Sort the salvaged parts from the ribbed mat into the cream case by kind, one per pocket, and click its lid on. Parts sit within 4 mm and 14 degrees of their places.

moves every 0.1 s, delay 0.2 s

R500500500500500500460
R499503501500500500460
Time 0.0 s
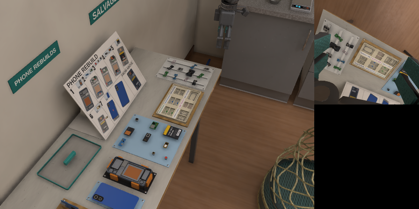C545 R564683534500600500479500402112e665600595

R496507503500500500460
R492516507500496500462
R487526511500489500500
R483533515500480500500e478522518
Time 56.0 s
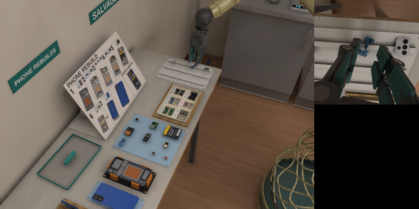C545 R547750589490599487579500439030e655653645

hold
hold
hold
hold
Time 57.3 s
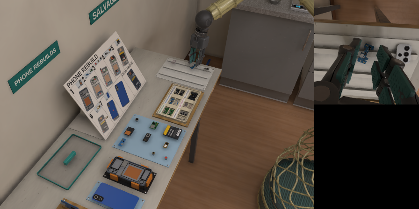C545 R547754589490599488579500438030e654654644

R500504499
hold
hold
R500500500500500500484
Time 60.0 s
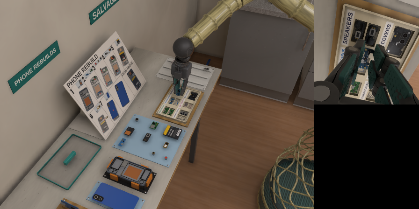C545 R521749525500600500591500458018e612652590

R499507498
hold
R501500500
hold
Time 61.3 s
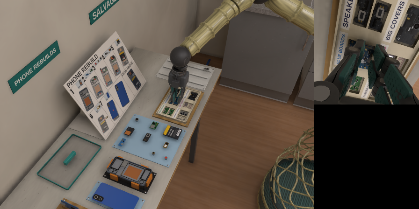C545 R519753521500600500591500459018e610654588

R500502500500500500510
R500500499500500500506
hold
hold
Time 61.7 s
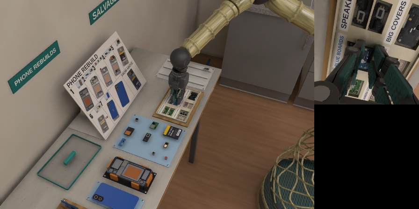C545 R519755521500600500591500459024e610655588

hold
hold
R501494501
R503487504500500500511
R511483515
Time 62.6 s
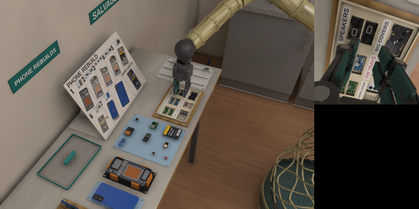C545 R525748529500600500591500459035e615649595

R529496541500499499500e528492536
R528498542e529494536
R528499541e529497535
R528499541501499499500e530498534
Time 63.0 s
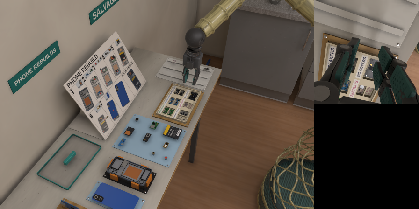C545 R538745547500600500592500461035e627645611

R528500541e531499533
R528502541500499500500e532502533
R528504541e533503532
R526506538e530505528
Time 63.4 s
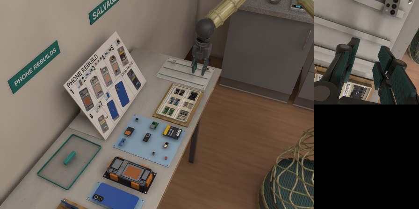C545 R552746568500600500593500462035e645644631

R523509532e525507523
R515510521
R507509510
R502506503
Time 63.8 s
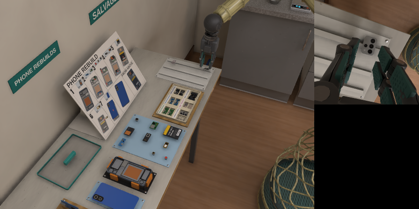C545 R561749581499600499593500462035e655646640

hold
hold
hold
R500506499
R500512499500499500500
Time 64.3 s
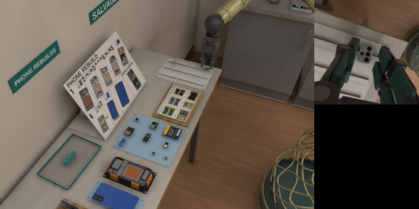C545 R562751583500600500593500462035e657647642

R499512499
R499508499
R500504499
hold
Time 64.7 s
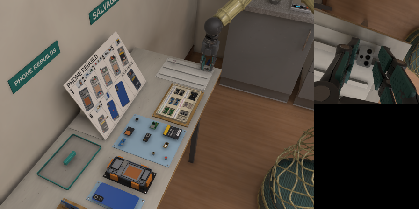C545 R562755583500600500593500463035e655648642

R500501500501500500487
hold
R500501500500500500500
hold
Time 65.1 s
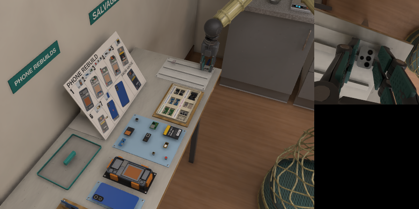C545 R562756582500600500593500463027e654648641

hold
hold
R499494497e500500500
R496487493e498497497
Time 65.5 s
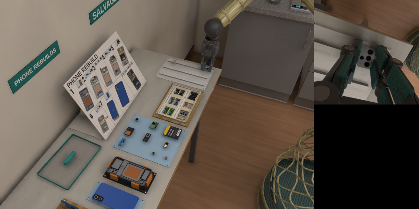C545 R562756582500600500593500463026e655648641

R490482479500497500500e489492487
R484482463500493500500e478491478
R480487453501485500500e471495473
R478491451500478500500e468500472
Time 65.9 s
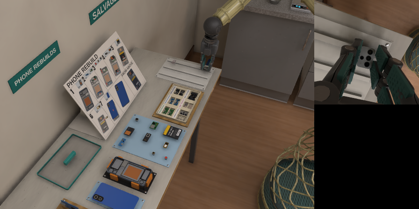C545 R559750576500600500594500466026e650646636

R477494451500473500500e467504472
R477494450500469500500e467507471
R478497449500468500500e468509470
R478498449499469500500e469510469
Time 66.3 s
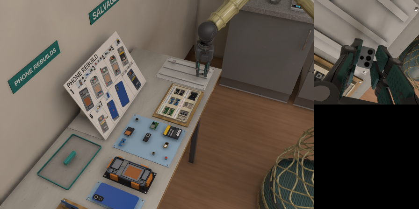C545 R549746555501600501600499502026e635647623

R477498450499469500500e469511468
R477499450499468501500e470513467
R477501450500468501500e471514465
R478501450500469501500e472516463
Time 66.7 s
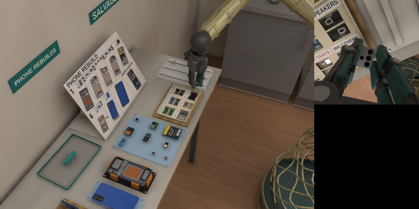C545 R539745532501600500587499549026e621652608

R477502450500470501500e473517462
R477504451500472500500e475517460
R479508453500480500500e477517459
R481511458500488501500e481516462
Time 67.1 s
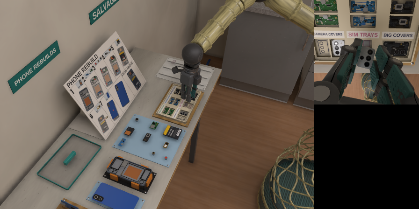C545 R529746510501600501555499583026e608659590

R487512472499494501500
R494512487
R498508497
hold
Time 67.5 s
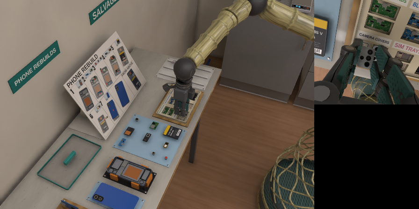C545 R522750495501600501541499591026e603664579

hold
hold
R500503500
R500506500
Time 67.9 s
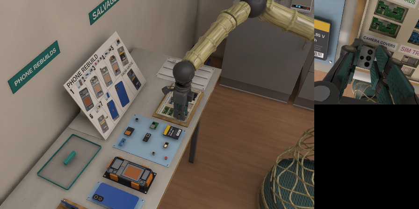C545 R521752494500600500541500591026e602665578

R500505500
R500502500500500500510
R500500500500500500505
R500500499
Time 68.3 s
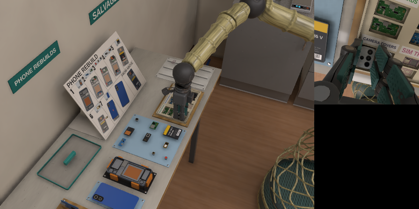C545 R521754494500600500541500591026e602666578

hold
hold
hold
R500493502
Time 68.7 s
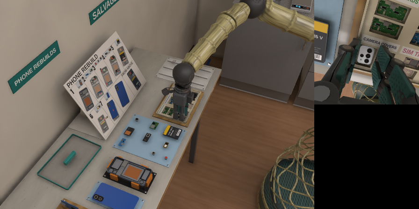C545 R521754494500600500541500591031e602666578

R500487507500500501493
R500484521500502501500e507492516
R500485536501505500500e510493525
R499488547501512500500e513491529
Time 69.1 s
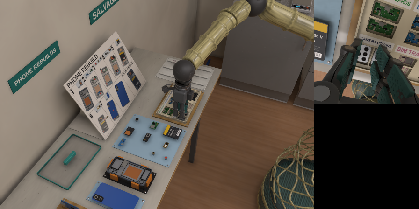C545 R521749498499600500542500591024e603664581

R499492550502519500500e515489528
R499494551503526501500e515488525
R498496550503530501500e514488522
R498497551503531501500e514489520
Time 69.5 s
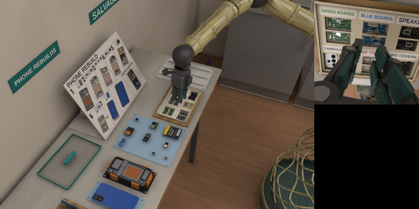C545 R521746517499600502561498579024e608661591

R498498552503532501500e513490518
R499499551504532501500e513492517
R499499551504531501500
R498500551503531501500
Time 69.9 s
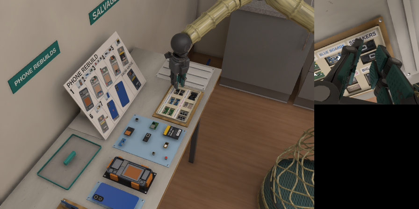C545 R520745543500600508593497536024e616655603

R498500552503532501500e510496514
R498501552504532501500e509498513
R498502551504531501500e508498511
R498503550503529501500e507501511
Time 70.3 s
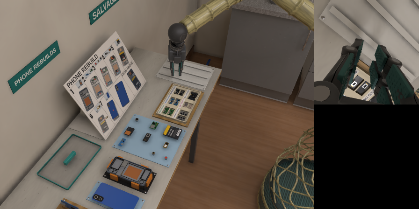C545 R519745566504599512599498487024e621653609

R499504550503525500500e507503512
R499506549502518500500e505506513
R498508543501510500500e505507513
R499510529501504500500e503508510
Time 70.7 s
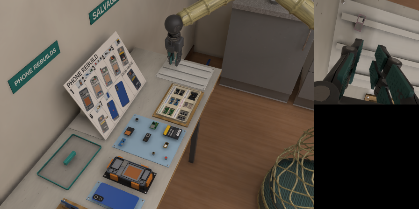C545 R519746586508599513589499453024e623654613

R499509514
R500506504
hold
hold
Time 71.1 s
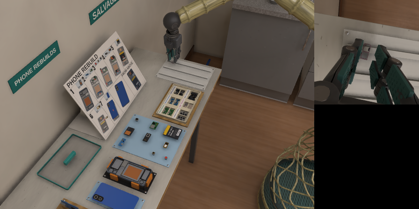C545 R518751597509599513585500448024e625657618

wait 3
R500499499
hold
R500499499
hold
hold
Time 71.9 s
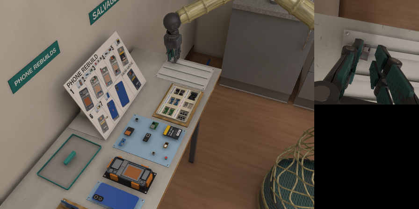C545 R518751597508599514586500448024e625657618

hold
R500506499
R500512499
R500513500
R500509500
R500504499
